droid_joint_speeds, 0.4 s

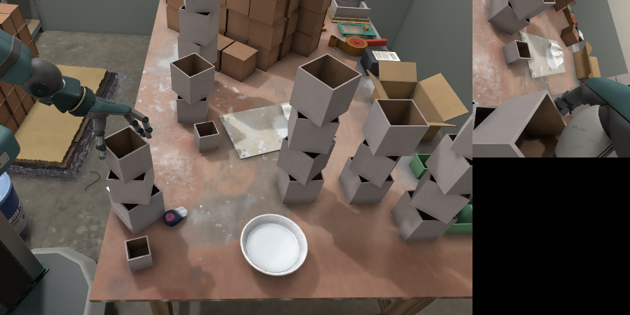R joints -43 3 137 -1 -34, 384 292 1081, 33 -15 -93, 35 94 -3, 96, tips 15 -12 123, 21 104 125, 4 106 126. Torso joints 711. Base. Camera 831 -154 1709, -23 63 -74, 91 42 8

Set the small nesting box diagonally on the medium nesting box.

[0.00, -0.22, -0.11, 0.33, 0.00, 0.00, 0.000, 0.000, 0.000, 0.000, 0.000, 0.000, 0.000, 0.000, 0.000, 0.000, 0.000, 0.000, 0.000]
